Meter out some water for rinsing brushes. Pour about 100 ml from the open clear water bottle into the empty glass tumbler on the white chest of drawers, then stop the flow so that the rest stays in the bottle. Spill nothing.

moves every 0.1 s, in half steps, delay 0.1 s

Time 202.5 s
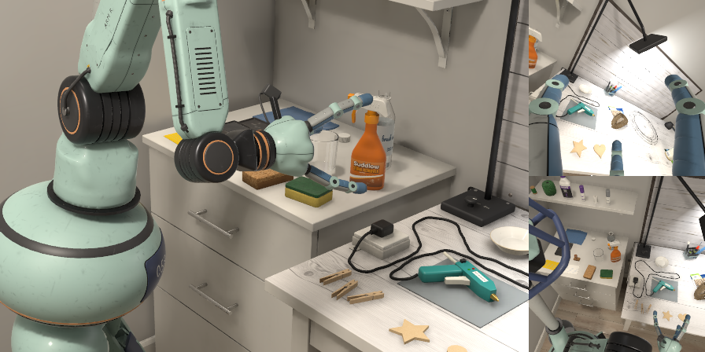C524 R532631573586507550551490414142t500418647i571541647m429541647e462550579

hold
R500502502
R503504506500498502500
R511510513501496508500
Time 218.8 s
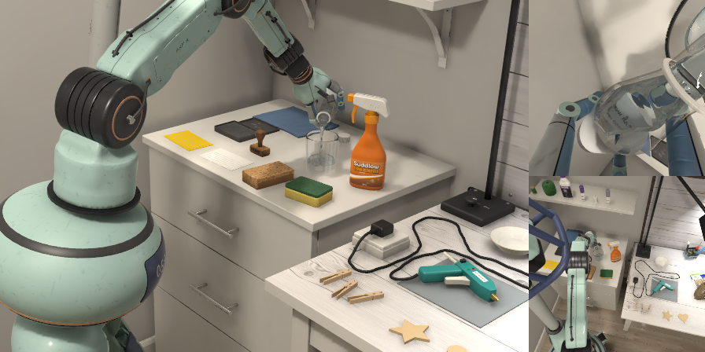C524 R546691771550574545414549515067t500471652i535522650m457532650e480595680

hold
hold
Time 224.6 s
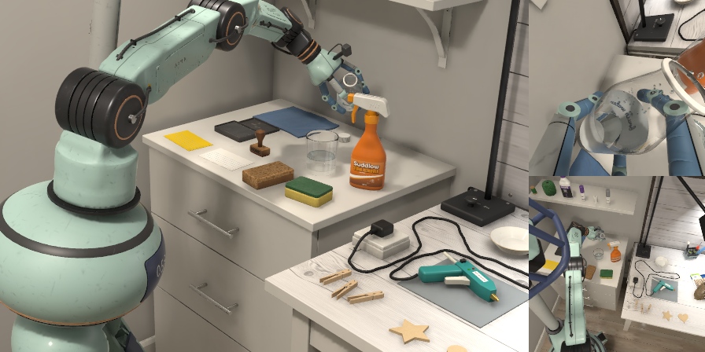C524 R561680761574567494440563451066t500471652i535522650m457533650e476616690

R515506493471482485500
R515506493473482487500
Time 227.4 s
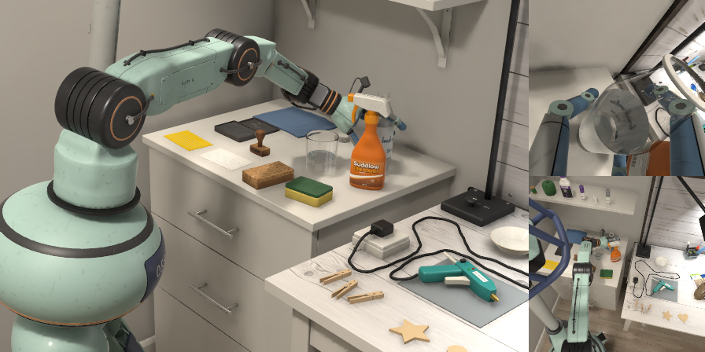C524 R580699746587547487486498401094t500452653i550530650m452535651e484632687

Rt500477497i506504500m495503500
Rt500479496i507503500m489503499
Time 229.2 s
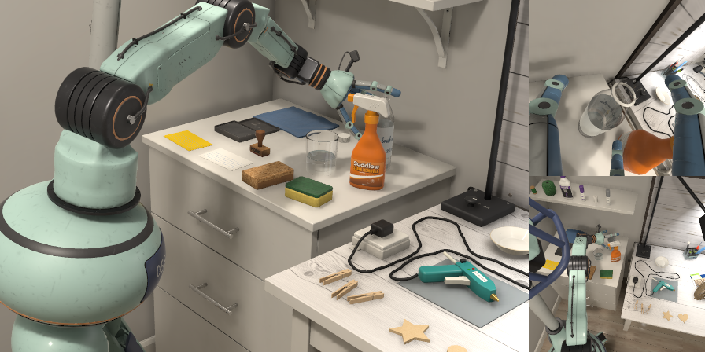C524 R570678746587547488487498401142t500418646i571541647m430541647e479608686

R437440508
R435442508
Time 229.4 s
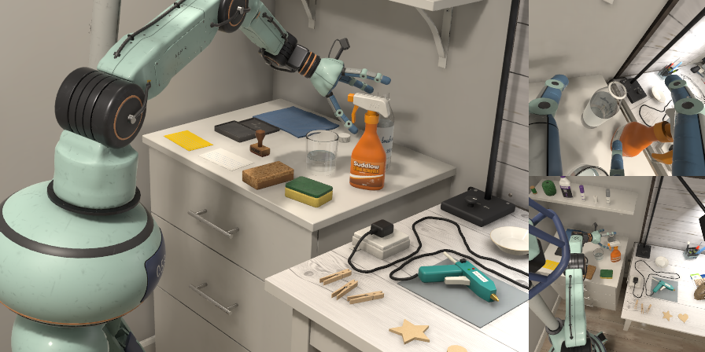C524 R563672747587547488487498401142t500418646i571541647m430541647e476601685

R435440508
R441440507
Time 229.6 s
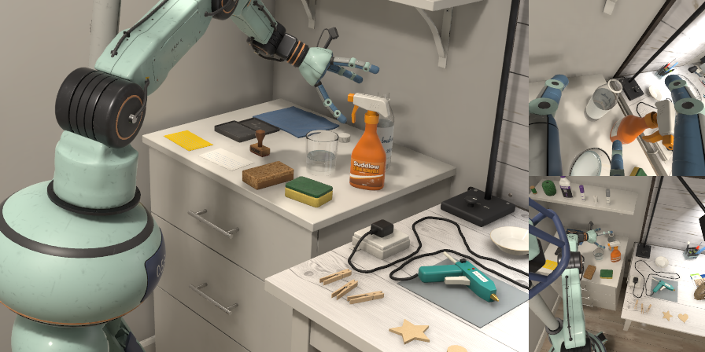C524 R556665748587547488487498401142t500418646i571541647m430541647e472594684

R451446505
R467462505
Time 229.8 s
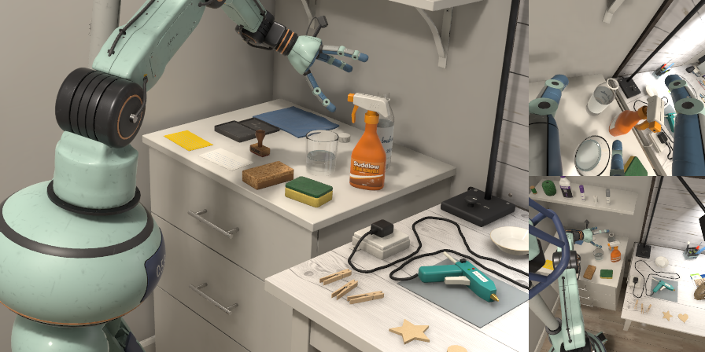C524 R550659748587547488487498401142t500418646i571541647m430541647e469589684

R482476504
R492488503
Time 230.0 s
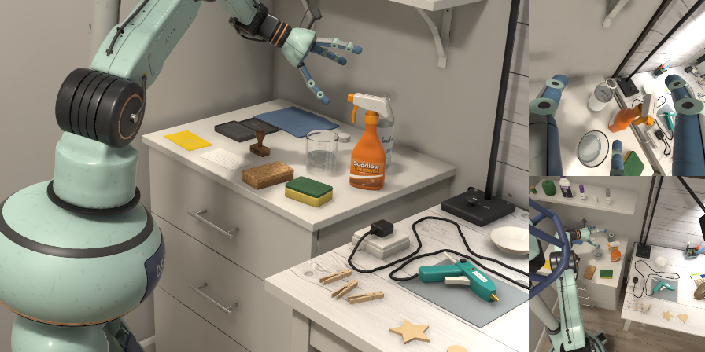C524 R548656749587547487487498401142t500418646i571541647m430541647e467588683

hold
hold
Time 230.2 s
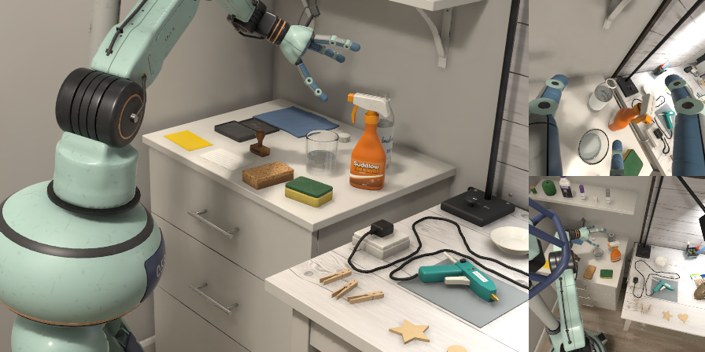C524 R547656749587547487487498401142t500418646i571541647m430541647e467587683

hold
hold
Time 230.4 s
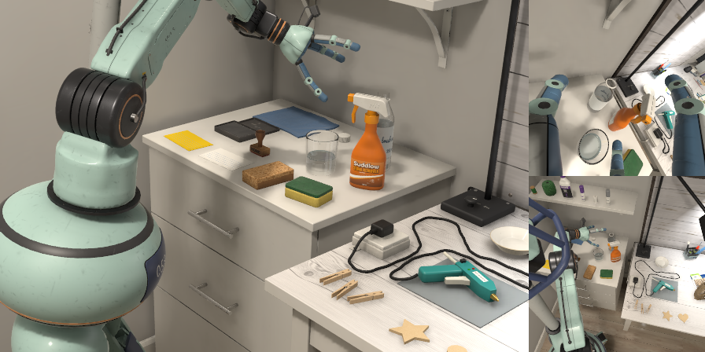C524 R547656749587547487486498401142t500418646i571541647m430541647e467587683

hold
hold
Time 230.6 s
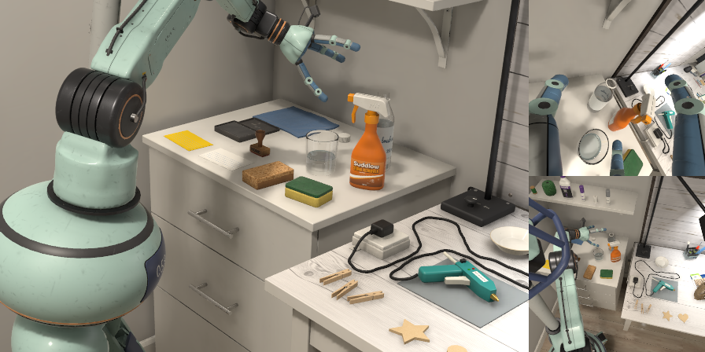C524 R547656749587547487486498401142t500418646i571541647m430541647e467587683

hold
hold
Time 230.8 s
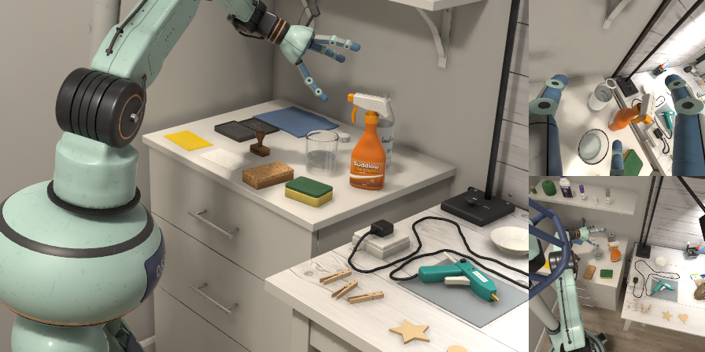C524 R548656749587547487486498401142t500418646i571541647m430541647e467587683

hold
hold
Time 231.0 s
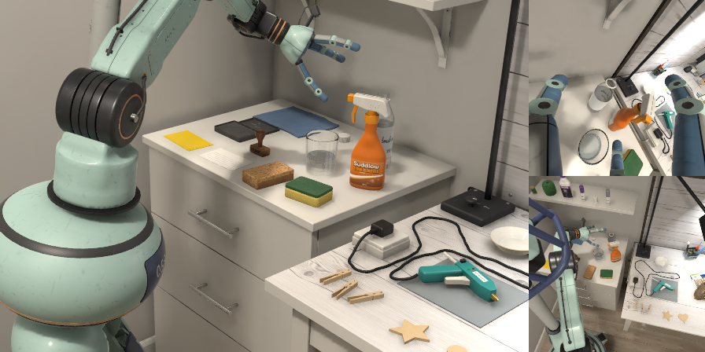C524 R548656749587547487486498401142t500418646i571541647m430541647e467587683

hold
hold
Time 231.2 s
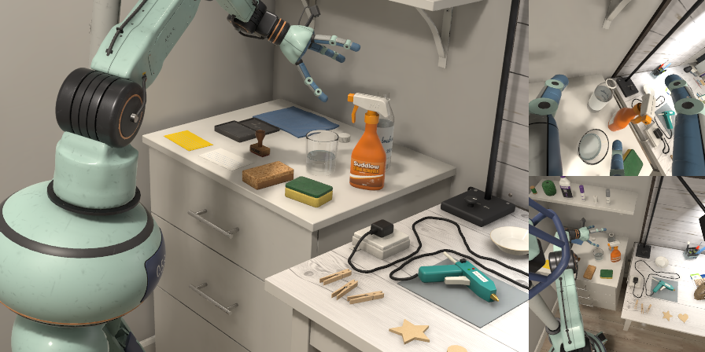C524 R548656749587547487486498401142t500418646i571541647m430541647e467587683

hold
hold
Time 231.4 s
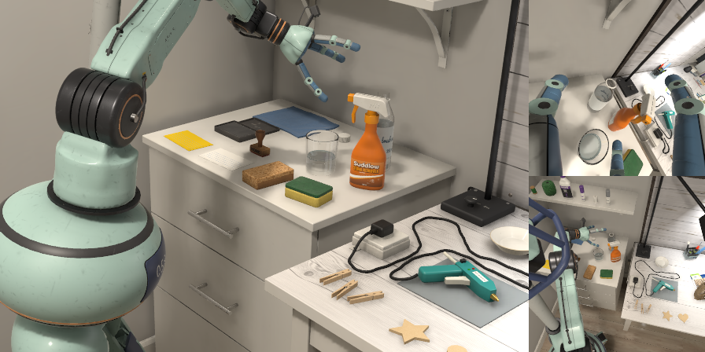C524 R548656749587547487486498401142t500418646i571541647m430541647e467587683

hold
hold
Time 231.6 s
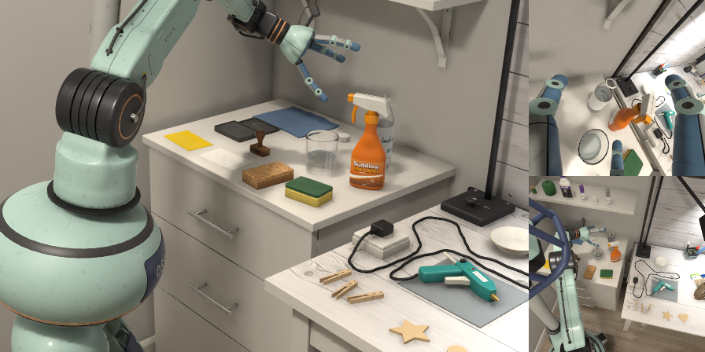C524 R548656749587547487486498401142t500418646i571541647m430541647e467587683

done
